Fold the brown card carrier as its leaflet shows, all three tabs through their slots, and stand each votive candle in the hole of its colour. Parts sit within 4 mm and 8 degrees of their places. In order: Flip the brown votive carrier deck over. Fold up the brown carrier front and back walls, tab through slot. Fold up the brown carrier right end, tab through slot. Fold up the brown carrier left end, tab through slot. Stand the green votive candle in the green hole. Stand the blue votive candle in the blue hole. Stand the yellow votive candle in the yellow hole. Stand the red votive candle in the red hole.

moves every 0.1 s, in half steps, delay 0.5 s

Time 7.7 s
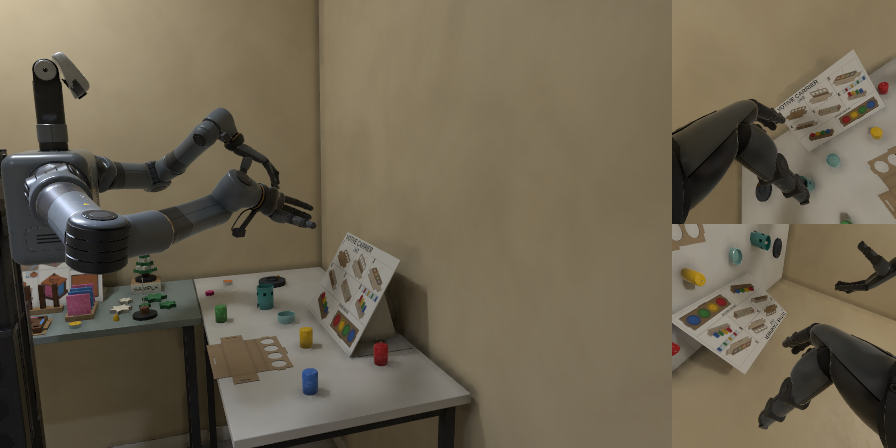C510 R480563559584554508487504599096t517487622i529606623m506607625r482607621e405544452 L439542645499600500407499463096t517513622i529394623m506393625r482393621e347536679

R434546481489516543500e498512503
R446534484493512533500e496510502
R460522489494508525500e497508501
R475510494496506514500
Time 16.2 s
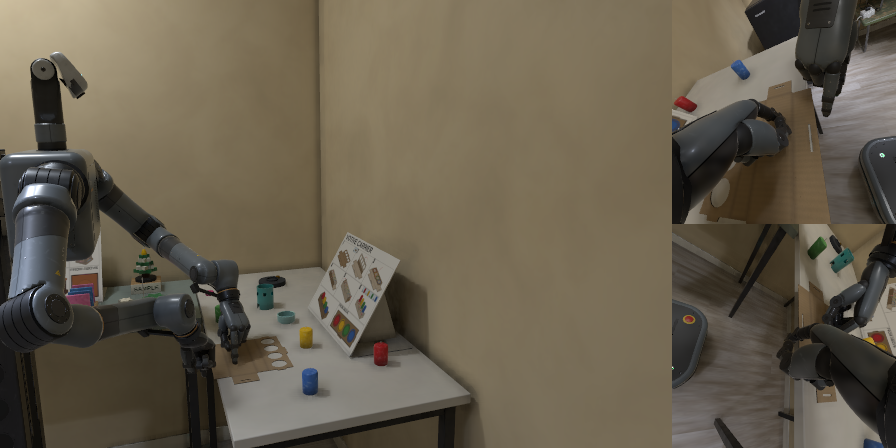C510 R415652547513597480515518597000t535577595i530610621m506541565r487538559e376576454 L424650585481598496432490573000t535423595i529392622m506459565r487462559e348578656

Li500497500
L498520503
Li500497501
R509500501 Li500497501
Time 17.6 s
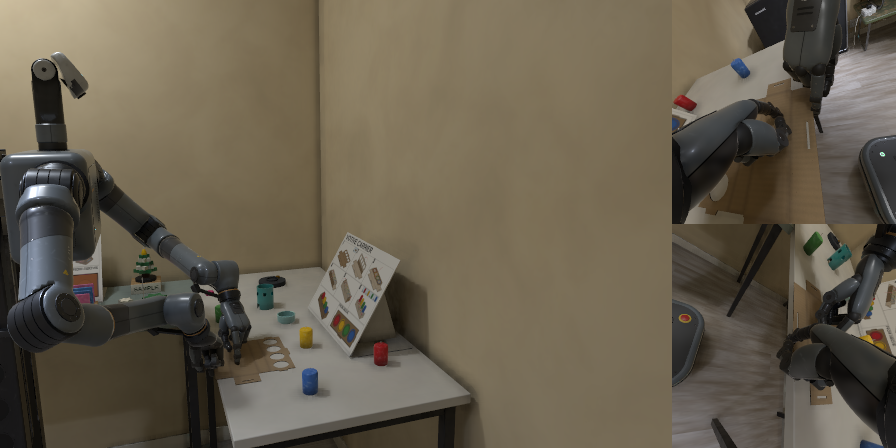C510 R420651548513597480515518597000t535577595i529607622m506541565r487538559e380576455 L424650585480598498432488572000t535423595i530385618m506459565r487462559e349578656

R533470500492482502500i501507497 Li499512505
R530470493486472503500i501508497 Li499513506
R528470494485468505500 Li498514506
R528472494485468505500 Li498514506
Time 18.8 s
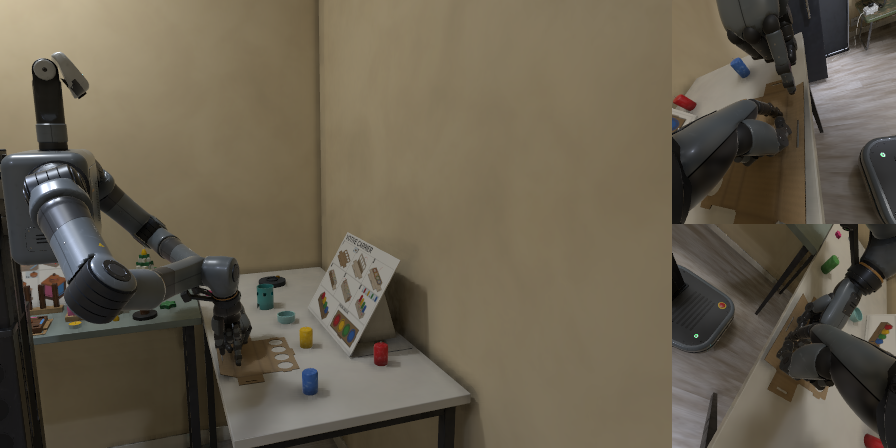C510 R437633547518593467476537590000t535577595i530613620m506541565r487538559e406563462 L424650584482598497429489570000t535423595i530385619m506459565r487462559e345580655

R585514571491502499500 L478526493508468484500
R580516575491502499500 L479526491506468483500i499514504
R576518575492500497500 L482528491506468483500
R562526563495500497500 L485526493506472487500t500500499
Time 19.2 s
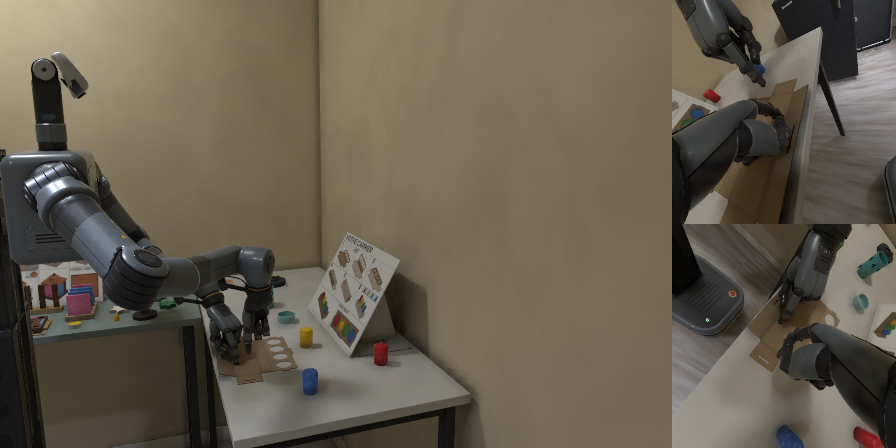C510 R457631550517589457472546584000t535577595i530610621m506541565r487538559e417564478 L420652582499600497415501552000t535423595i530389620m506459565r487462559e329589650

R538544541 L488520500
R518554521499500497500
R506548506 L494516506
R502534501
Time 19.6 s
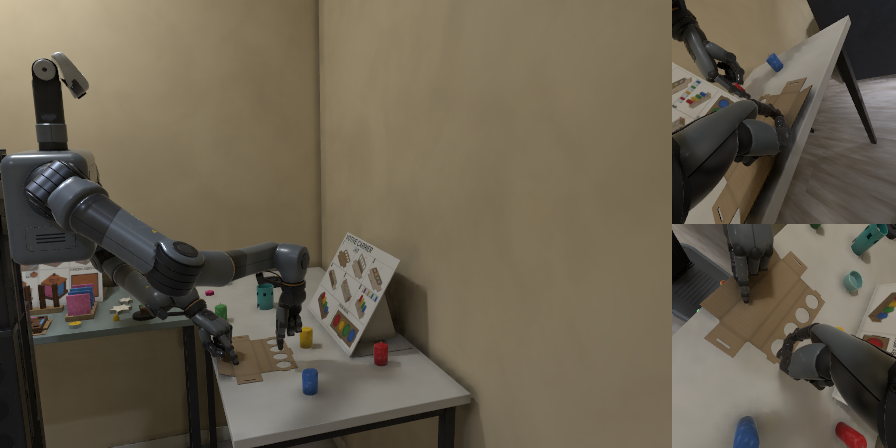C510 R475633565516586451473551582000t535577595i530610621m506541565r487538559e425564504 L418653579516599499406515532000t535423595i530390621m506459565r487462559e313597635

R500528496 Li499514503
hold
hold
Li499514504
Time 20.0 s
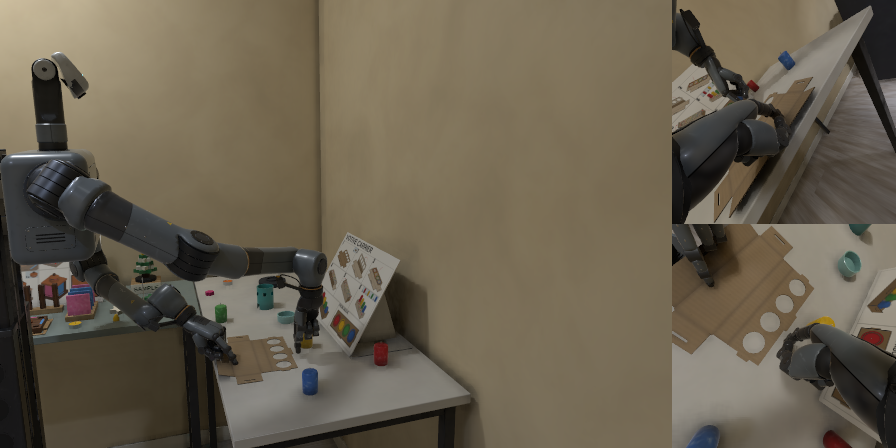C510 R481642573516585449473553581000t535577595i529609621m506541565r487538559e424564518 L417654578522598502405521523000t535423594i530390621m506459565r487462559e310598631

R501522484492504497500i501507498 L500518507503500507500i499514504
R497516472492508497500i501508497 L505520508503504507500t500500501
R489512465491508499500i501508497 L506520509505506508500
R480514468493506500500i501506497 L503520507505504508500
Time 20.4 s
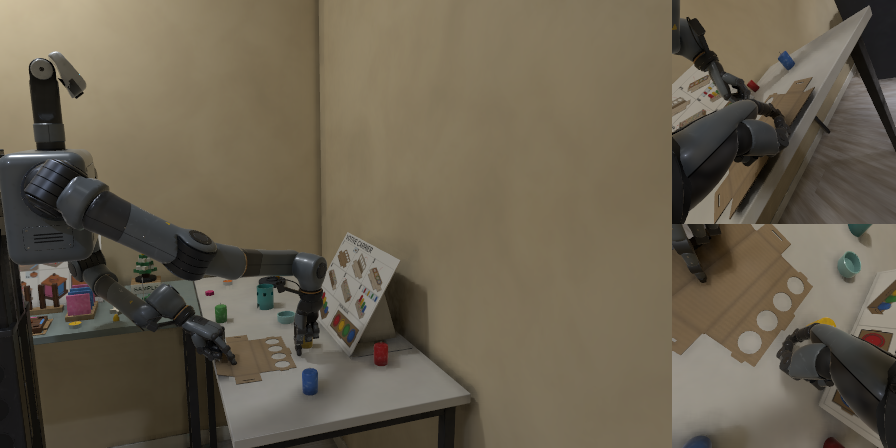C510 R481642574516586452473550582000t535577595i529604623m506541565r487538559e424564518 L416654578522597502405521523000t535423594i529391620m506459565r487462559e310598630

R476514475 Lt500499500
R473514483i500501499 Li499510503
R477514488 Li499509503
R480514490 Li499508503
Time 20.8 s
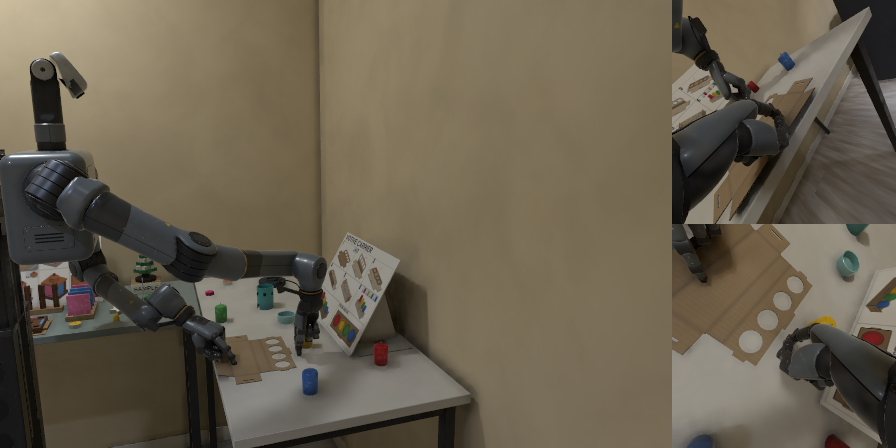C510 R481642571515586452476550583000t535577595i530611620m506541565r487538559e424565513 L417654578523597501406522525000t535423594i529393621m506459565r487462559e310598632

R485510490i500501500 Li499508502
R485504490 Li499507502
R482496491i500499501 Lt500501500i499506502
R483488494i500497501
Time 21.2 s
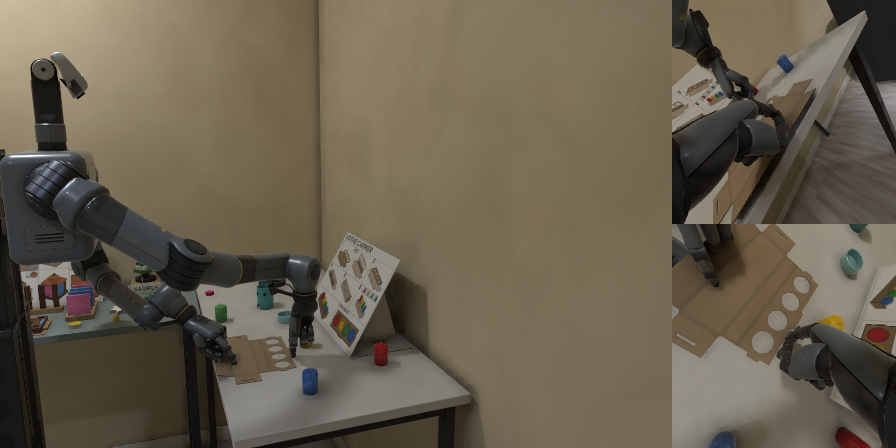C510 R477642568515586451479551583000t535577595i530614618m506541565r487538559e423567506 L418654578524597501406523527000t535422595i529394622m506459565r487462559e310598632

R483482496i500496502 L499522509i500504501
R486476496i500495502 Li500504501
R483472494
R478472490i500496502
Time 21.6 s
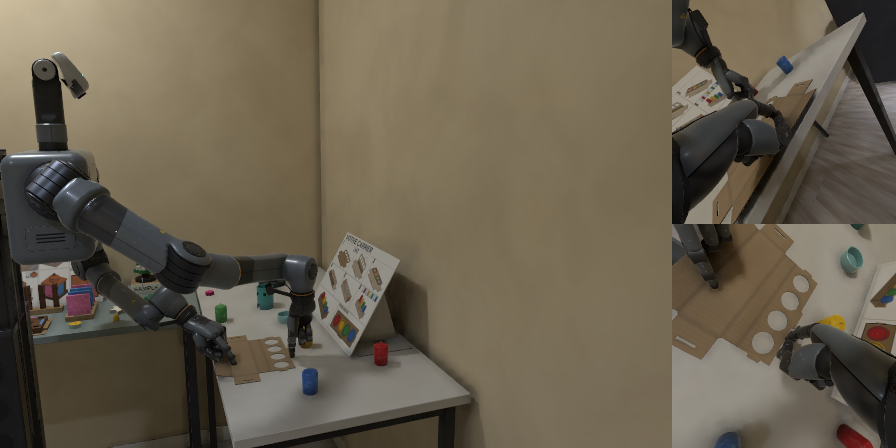C510 R476641567515585450481552583000t535577595i530616618m506541565r487538559e423567505 L417654577524597500407523527000t535422595i529395622m506459565r487462559e310598632

R471476486i500496502
R460484484 Li500505502
R454496480498494506500i500497501
R450506478500494507500 Li500504502
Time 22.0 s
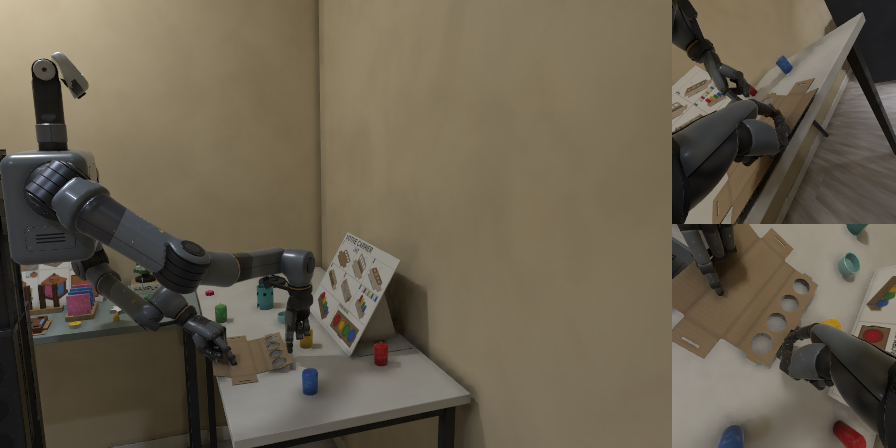C510 R475636567515585450480552583000t535577595i530612620m506541565r487538559e424566502 L417654577523597500406522527000t535423594i529392621m506459565r487462559e310598632

R451516476503496507500i500499500
R456516479508496505500 Li500504502
R467516481508498505500i500501499
R485510490
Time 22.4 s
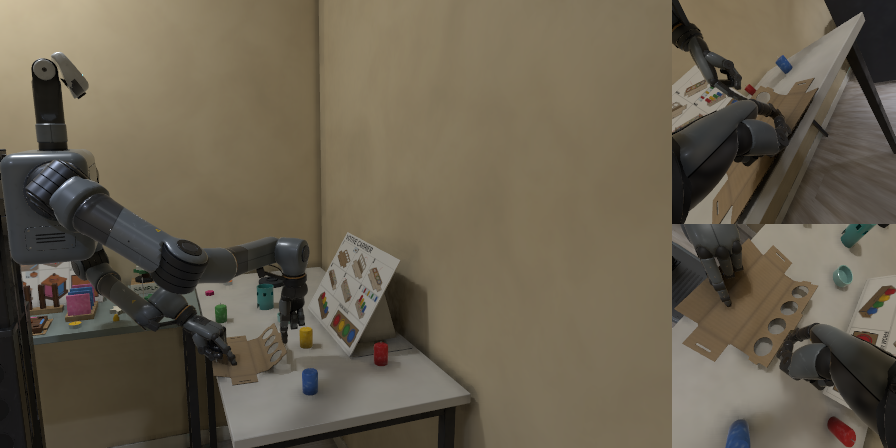C510 R469629566515586451480552583000t535577595i529609621m506541565r487538559e423565495 L417654577523597501406522527000t535423594i529391621m506459565r487462559e310598632

Ri500502499
R500504500499498502500
Li500504501
hold
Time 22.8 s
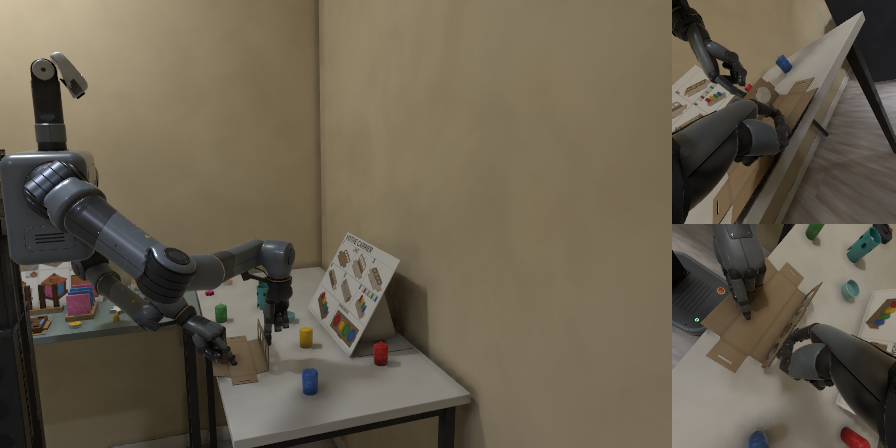C510 R459631561513588455476547585000t535577595i529607622m506541565r487538559e418568486 L417654578523597501406522527000t535423594i529391621m506459565r487462559e310598632

hold
R506502502497500501500 Lt499501501i500504501
R529506507491502503500i500502500
R555512511484502506500
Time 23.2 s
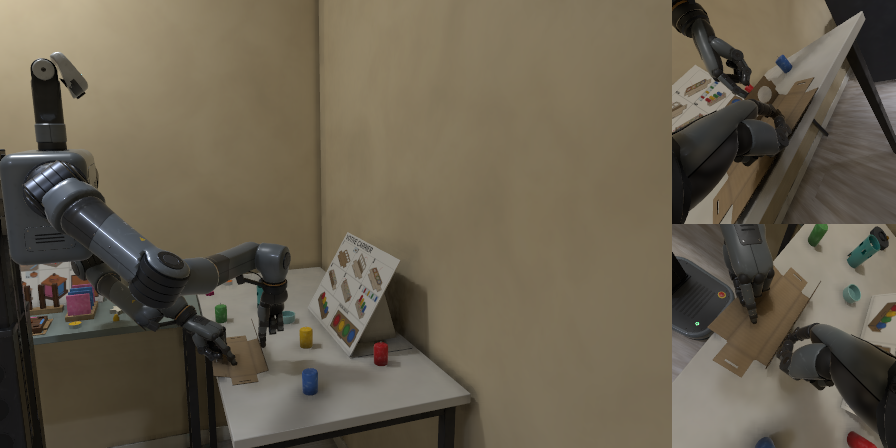C510 R458632561513589456476545586000t535577595i529608621m506541565r487538559e418568485 L417654578523597501406522527000t535423594i529390621m506459565r487462559e310598632

R556530512486502515500i500501500 Li499505502
R538548510492500523500 Lt500500501i500504502
R512552503497500519500i500501499 Lt501500501
R488550500498500511500 Li499505503
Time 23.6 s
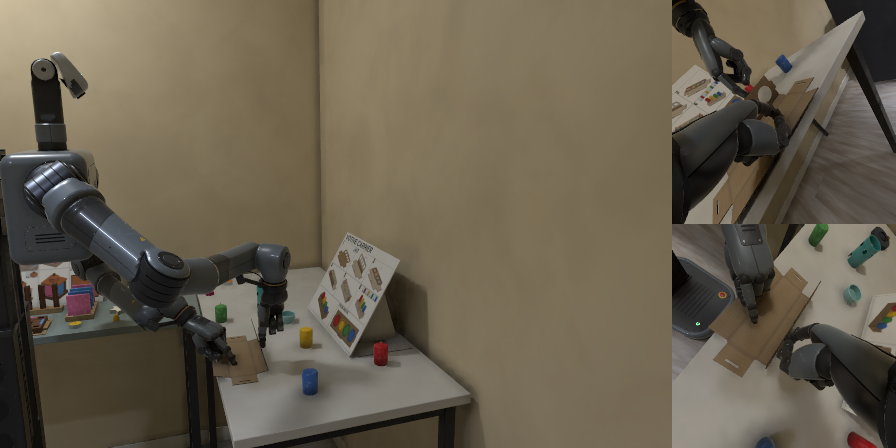C510 R459632561512588455476547585000t535577595i529609621m506541565r487538559e419568488 L417655578523597501406522527000t535423594i530390620m506459565r487462559e310598632

R470548495t500500502i500500499 L504524505505500508500t501500500
R459546493t500500503i500501500 L504528505505502508500
R453544491i500499501 L504530505i500504502
R452542490t501500507 L504528505
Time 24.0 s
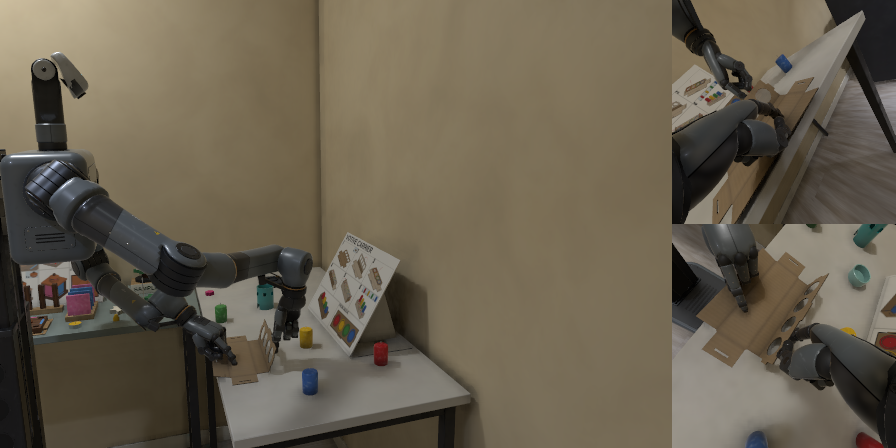C510 R468637563501585448471550582000t535577593i530611621m506541565r487538559e423566503 L417655578523597501406522527000t535423595i530390620m506459565r487462559e310598632

R515506503499500502500t501500509 L506502502499500502500 B500500500
Ri500499500 Lt500501500i499505502
Rt500498507 Li499506502
R496502500t500498505 L501504503i499506501
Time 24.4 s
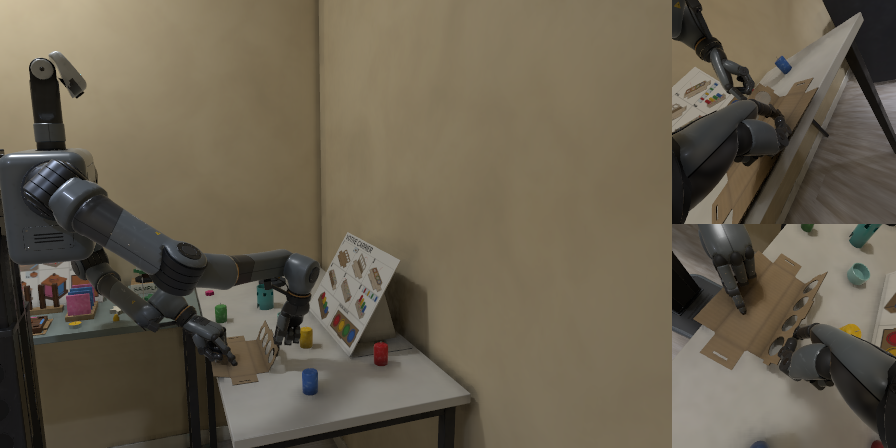C510 R466639562497587451472546584000t534578587i530612620m506541565r487538559e422568501 L417655577525597501407523529000t536423595i530390621m506459565r487462559e311598633

Ri500501500
L497506501i500502500
R503502499 Lt500499500i500501500
R503502502 Li500500499
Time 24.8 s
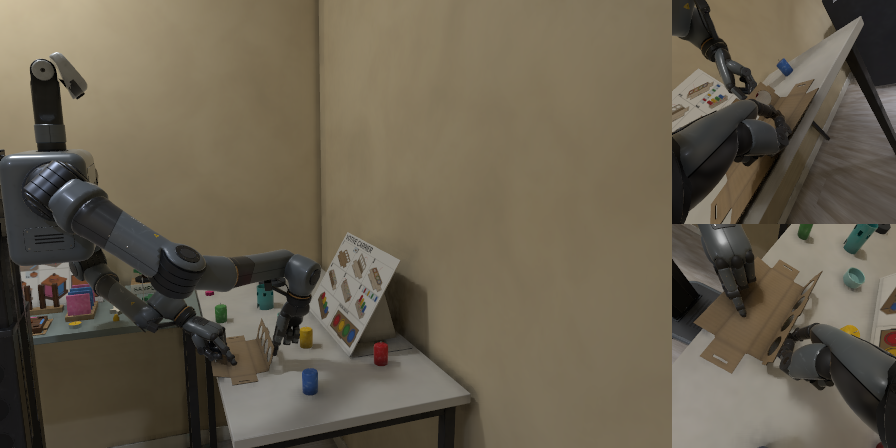C510 R467640563494588453471544585000t535578594i529610621m506541565r487537559e422568502 L418655577526597499408525529000t536423595i529391622m506459565r487462559e310598632

R513498506496496500500t500500499 L500506504
R527496513492488502500 Li500501500
R532502516491486503500t501500498 Li500502501
R526512515493488503500t500501497 Lt500501500
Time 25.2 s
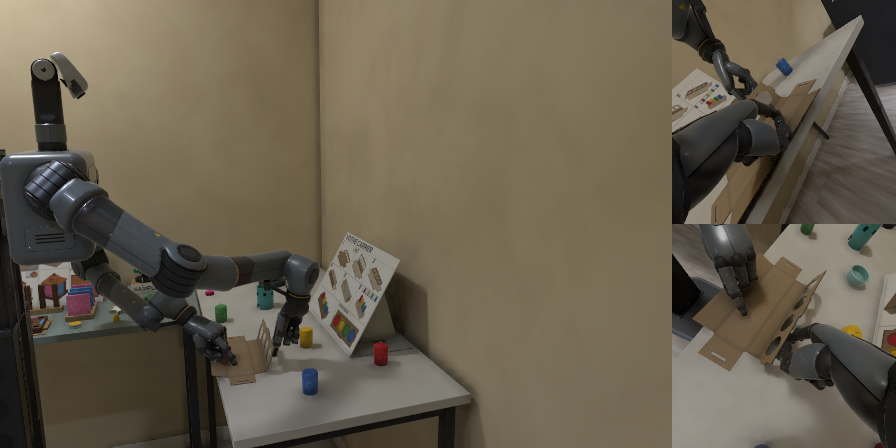C510 R466640562496587451471546584000t535576598i530610621m506541565r487537559e422568501 L418654577525597500407524529000t536423595i529392621m506459565r487462559e310598632

R516522508496492502500 L495494504505498508500
R506528502498496503500 L486480503509498513500
R501522498 L480486501509498513500i500502501
R501514498500498500500 L481504500i500498500
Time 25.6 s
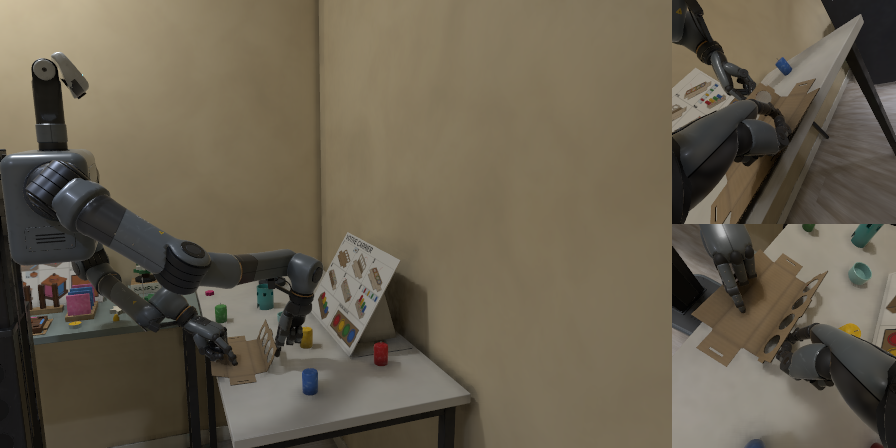C510 R470639564498585448467548581000t535576598i530610621m506541565r487537559e424565511 L418655577525597500407524529000t536422594i529392620m506459565r487462559e310598633

L487522501i500497499
R500512496 L496532502
R500512496i500502499 L499532502
Ri500503499 Li500501501
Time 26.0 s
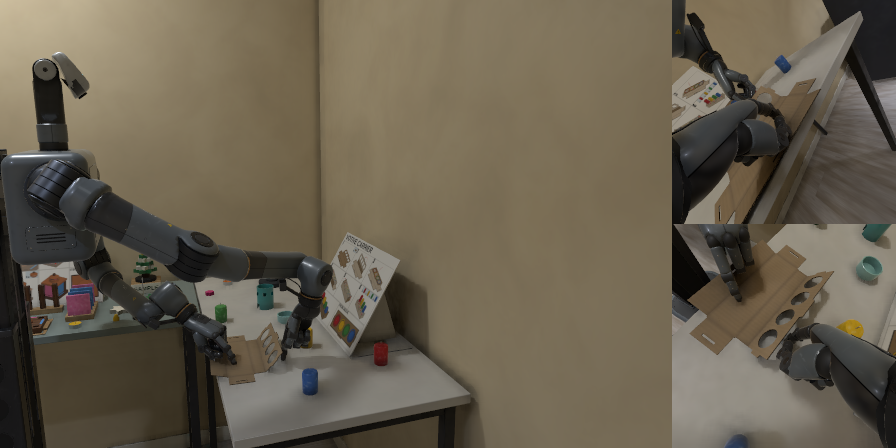C510 R473643566497584446461549578000t535577595i529609621m506541565r487537559e424564519 L416652578520598503406518529000t536423594i529393621m506459565r487462559e311597634

Ri500503498 Li499505503
Li499507504
Ri500504498
hold
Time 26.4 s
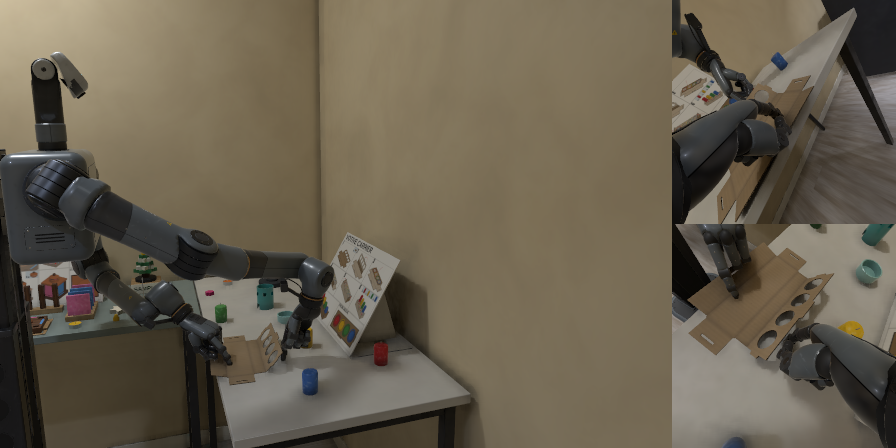C510 R473643566498585447460548578000t535577595i529609621m506541565r487537559e424564519 L414655578520598504406518529000t536423594i530386618m506459565r487462559e309598633

Li499507503
Li499508503
R500514493507504504500
R498520485518508509500 Li499510504
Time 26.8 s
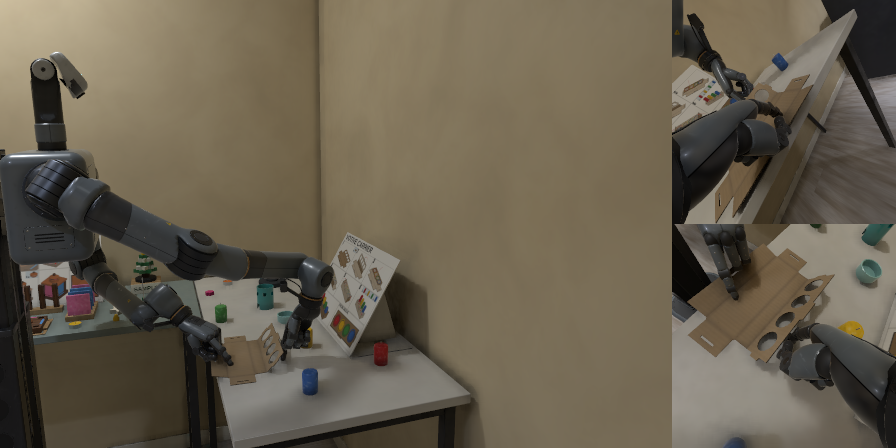C510 R473643566498585447460548578000t535577595i529609620m506541565r487537559e424564519 L413655578522598503406520528000t536423594i530385619m506459565r487462559e308598633

R497520482525510513500 Li499511504
R496520481525512513500 Li499512504
R488516485516508512500i500501500 Li499512504
R480510490505504510500t500500499i500501500 Li499512505
